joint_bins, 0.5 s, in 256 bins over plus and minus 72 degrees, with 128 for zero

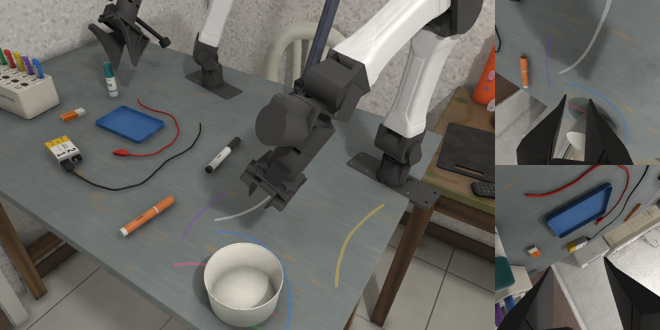R joints -42 -22 132 47 39 -36, 300 -359 124, 70 42 -58, -24 90 36, 75. L joints 8 -4 123 33 77 29, 371 194 76, 42 -29 -86, -21 89 -41, 32. Camera 760 543 576, -55 -54 -63, -71 71 1

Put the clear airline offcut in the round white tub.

128 128 128 128 128 128 255 152 144 117 122 145 77 110
